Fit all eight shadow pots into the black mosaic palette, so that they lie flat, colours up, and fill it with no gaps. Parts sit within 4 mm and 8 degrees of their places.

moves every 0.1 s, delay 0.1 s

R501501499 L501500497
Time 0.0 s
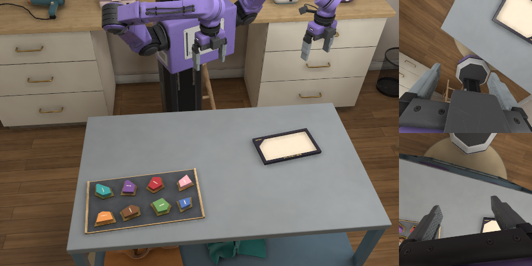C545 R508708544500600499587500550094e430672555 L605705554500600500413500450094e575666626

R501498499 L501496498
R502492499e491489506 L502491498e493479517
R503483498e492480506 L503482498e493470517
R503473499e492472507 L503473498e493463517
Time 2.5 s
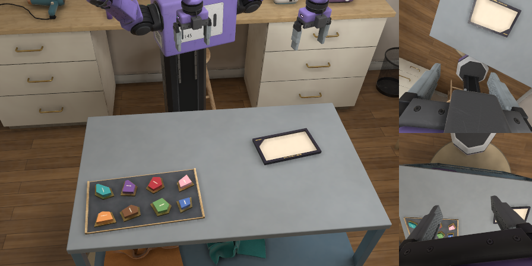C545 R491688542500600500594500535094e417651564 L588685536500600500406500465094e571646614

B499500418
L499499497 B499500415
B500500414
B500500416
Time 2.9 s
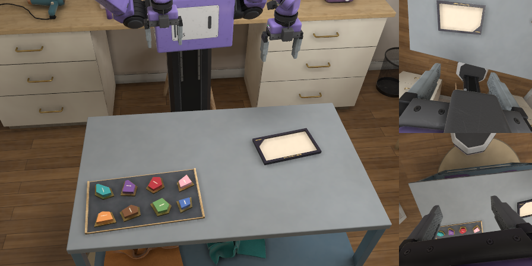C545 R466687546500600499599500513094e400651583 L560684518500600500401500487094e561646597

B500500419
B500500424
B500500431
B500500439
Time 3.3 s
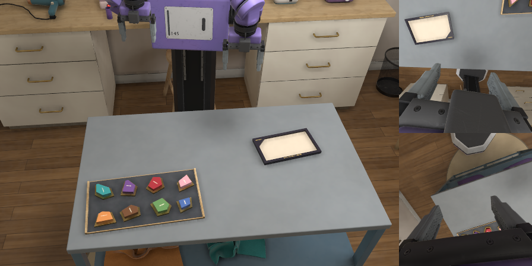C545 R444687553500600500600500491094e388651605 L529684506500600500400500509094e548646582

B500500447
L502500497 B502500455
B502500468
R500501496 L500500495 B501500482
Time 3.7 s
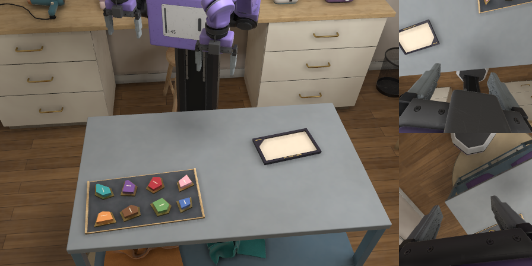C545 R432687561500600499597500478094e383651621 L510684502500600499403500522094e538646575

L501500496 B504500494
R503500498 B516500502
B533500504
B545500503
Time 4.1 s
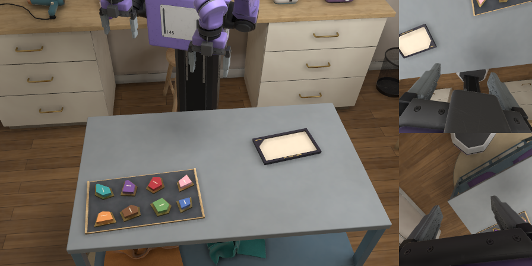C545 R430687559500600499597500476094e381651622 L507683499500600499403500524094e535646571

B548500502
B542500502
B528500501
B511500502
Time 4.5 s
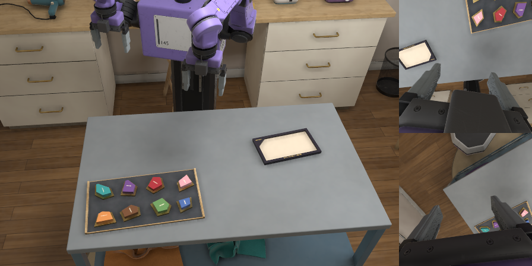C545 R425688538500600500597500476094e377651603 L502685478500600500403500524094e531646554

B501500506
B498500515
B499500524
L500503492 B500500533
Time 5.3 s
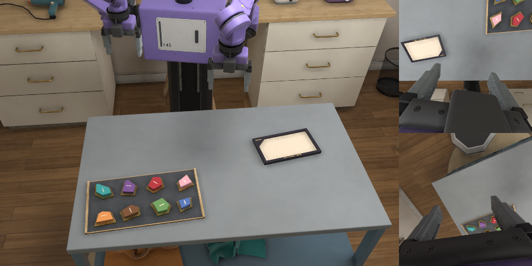C545 R438687531500600500600500490094e380651587 L523685483500600500400500510094e539645558

B500500569
L501501495 B499500574
B500500579
B500499583
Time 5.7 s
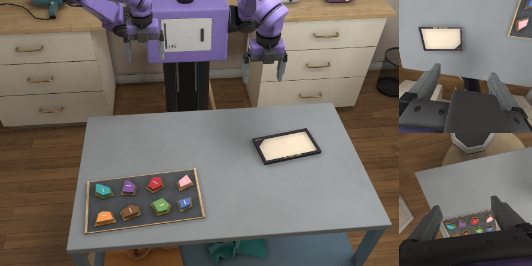C545 R458688524500600500600500510094e390651568 L550684493500600500400500490094e551645569

L501499498 B500499586
B501500591
B503500593
B502501590
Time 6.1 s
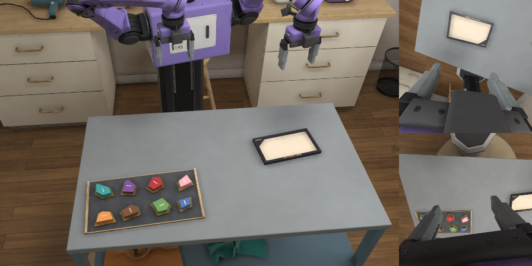C545 R482687521500600499594500533094e405651548 L580684514500600499406500466094e562645587

B500501590
B499501589
B499501587
B499501583
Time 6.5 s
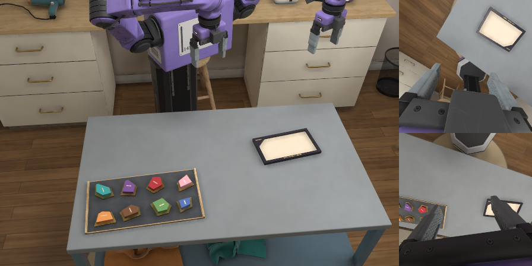C545 R510687523500600500583500556094e428651530 L606684540500600500417500444094e570645607

B499501580
B499501575
B500500570
B500500564
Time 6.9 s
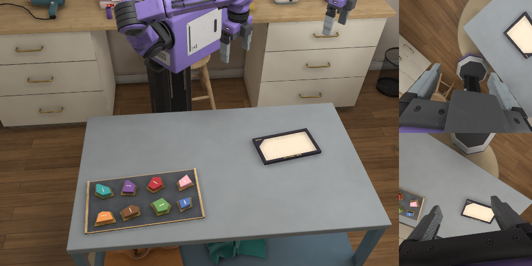C545 R531687531500600500569500573094e451651520 L621684569500600500431500427094e572645626

B500500558
B499500550
L502500496 B500500542
B500500534
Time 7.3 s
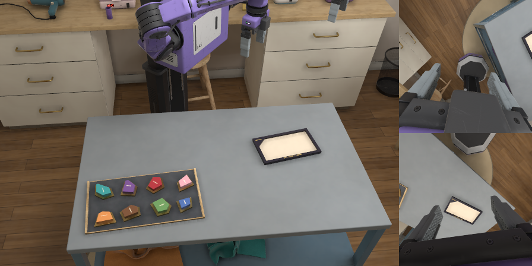C545 R545687539500600499557500582094e469651516 L628684591500600500443500418094e571645641

B500500526
R501501498 B500500517
L502499496
hold
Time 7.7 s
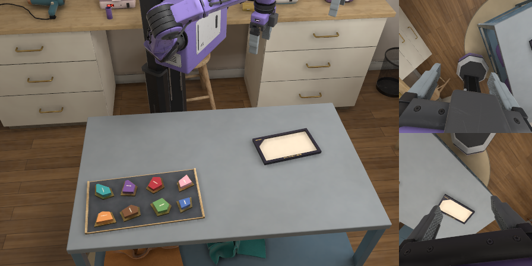C545 R551687543500600499551500586094e477651515 L631684600500600500449500414094e569645647

hold
hold
hold
hold
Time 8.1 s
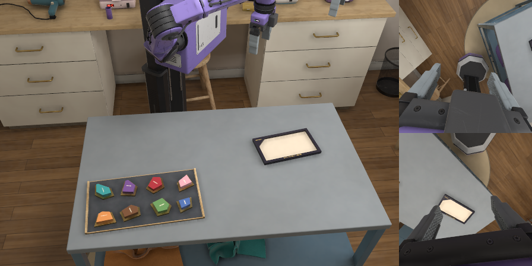C545 R551687543500600500551500586094e478651515 L630684599500600500449500414094e569646647

R498506494500507500486
R493511487500515500473
R486518477500526500500
R482522471500534500486 L502500497
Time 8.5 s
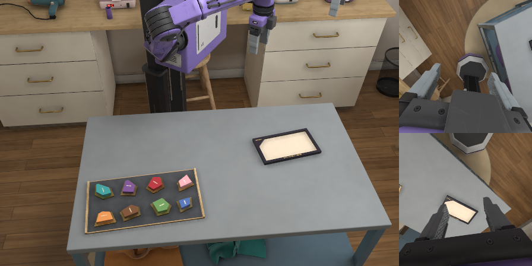C545 R549689541500600499559500581067e476652513 L630684600500600500449500414094e570646647

R479525467500540500500
R478526466500542500500e461524480
R478526466500542500500e462530479
R478526466500542501500
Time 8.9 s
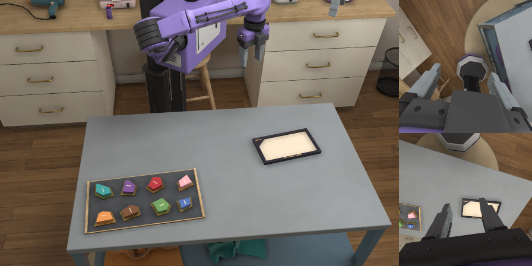C545 R542697530500600499589500546053e467658508 L630684599500600500449500414094e569646647

R478527466500543501500
R478527466500543501500e463533486
R478527466500542500500e463539486
R478527466500542500500
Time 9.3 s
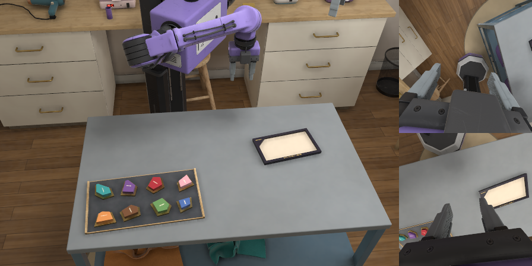C545 R534706519500600499600500498053e459668502 L630684599500600500449500414094e569646647

R479527465500542500500
R479526465500542500500
R479527466500542501500
R480527467500542501500e468544498
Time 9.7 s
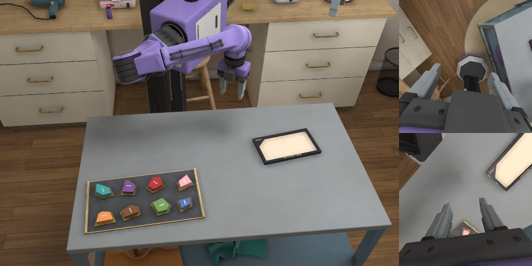C545 R526715507500600500587500451053e450680498 L630684599500600500449500414094e569646647

R480527466500542501500e470545500
R481527466499542501500e473546501
R481527465499542501500
R481527465499542501500
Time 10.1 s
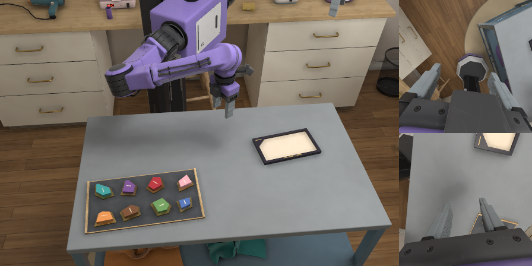C545 R518724496500600500554500416053e442692497 L630684599500600500449500414094e569646647

R480527465499542500500
R480528466500542500500
R480528465500542501500
R481528465500542501500
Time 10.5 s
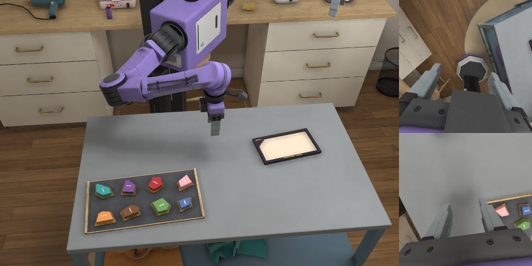C545 R510732485500600500507500400053e436703499 L630684599500600500449500414094e569646647

R481528464499542501500
R481528465499542500500
R481528465499542500500
R481528464500542500500
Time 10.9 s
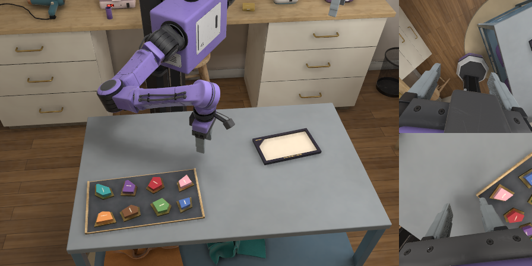C545 R502741474500600500459500409053e432711501 L630684599500600500449500414094e569646647

R481528464500542501500
R481527464500542501500
R481524465500541501500
R482521466499539500500
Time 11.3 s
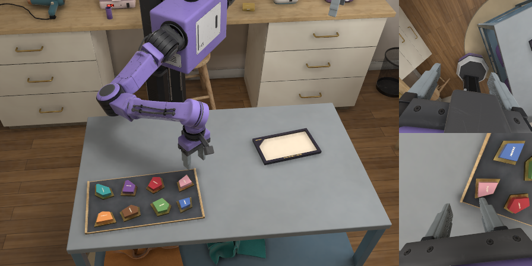C545 R494750463500600501420500440053e430717504 L630684599500600500449500414094e569646647

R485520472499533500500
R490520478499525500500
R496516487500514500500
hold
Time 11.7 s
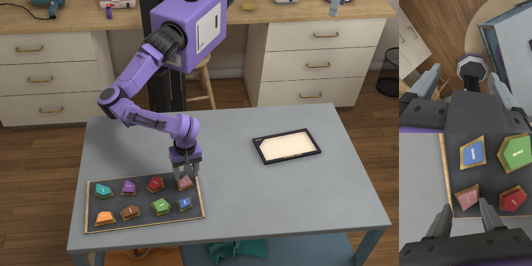C545 R487756454500600500404500473053e430722505 L630684599500600500449500414094e569646647

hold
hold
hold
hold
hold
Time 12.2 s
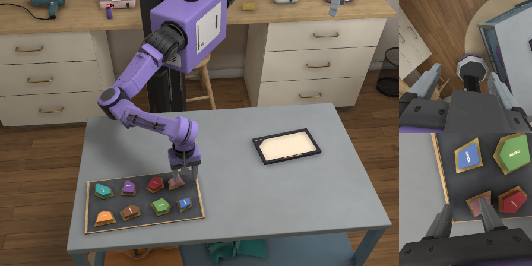C545 R487757453500600500403500476053e430723505 L630684599500600500449500414094e569646647

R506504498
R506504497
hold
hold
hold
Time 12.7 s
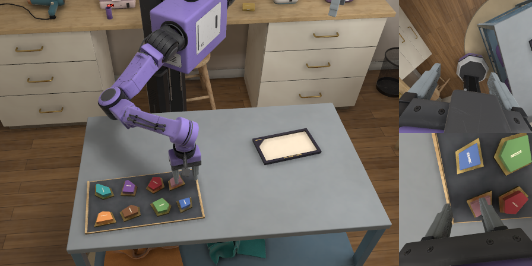C545 R487757453500600500403500476053e430723505 L630684599500600500449500414094e569646647

R505484498
R505466498
R505453498
R505455499
R505470499
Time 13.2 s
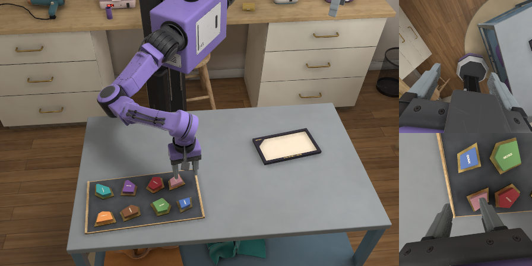C545 R488748453500600500403500476053e430718503 L630684599500600500449500414094e569646647

hold
hold
hold
hold
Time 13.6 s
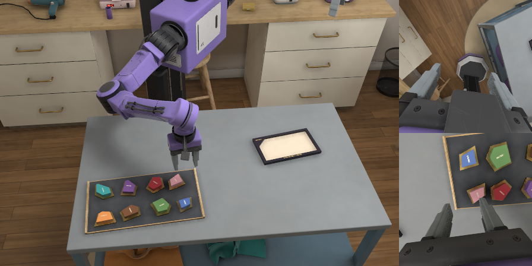C545 R488740453500600500403500476053e431713502 L630684599500600500449500414094e569646647

hold
R496520500500501501500
R487537501500503501500
R479551502500504500500
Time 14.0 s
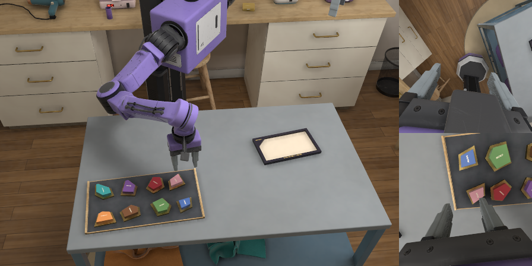C545 R487742453500600500403500477053e431714502 L630684599500600500449500414094e569645647

R479549502500504500500
R486535501
hold
hold
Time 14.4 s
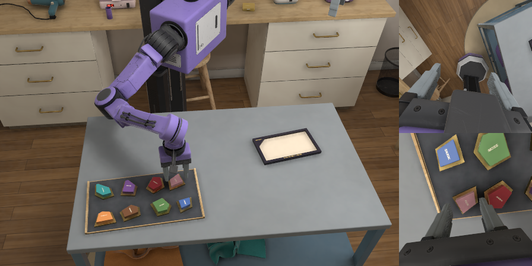C545 R479756454500600500402500481053e426725509 L630684599500600500449500414094e569646647

hold
hold
hold
hold
R504508499
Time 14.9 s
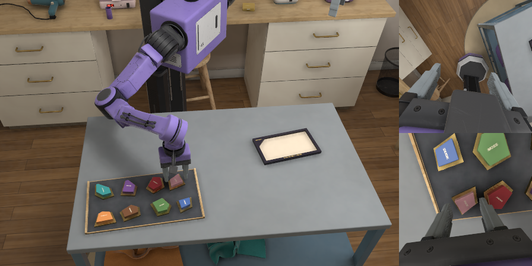C545 R479757454499600499402499481053e426726509 L630684599500600500449500414094e569646647

R504513499501499499500
R504517499
R504517498501499499496
R503515498
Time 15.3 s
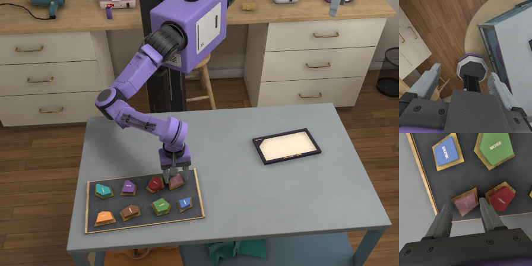C545 R479759454500600500402500480053e426727510 L630684599500600500449500414094e569646647

R503512498
hold
hold
hold
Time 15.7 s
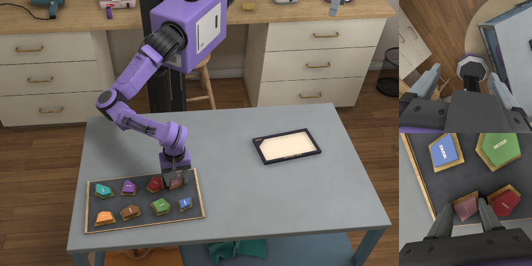C545 R480763454500600500402500480049e426729510 L630684599500600500449500414094e569646647

R503502499500500500486
hold
hold
hold
R503503498500500500492
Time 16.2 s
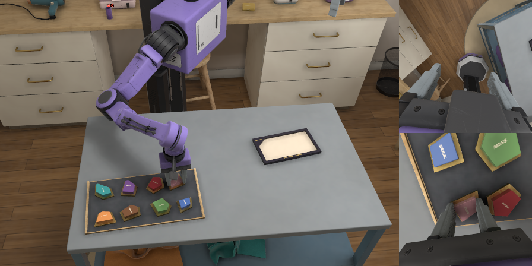C545 R479763454500600500402500480040e426729510 L630684599500600500449500414094e569646647

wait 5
R504503498
hold
hold
hold
R503492498
R505481499501501500500
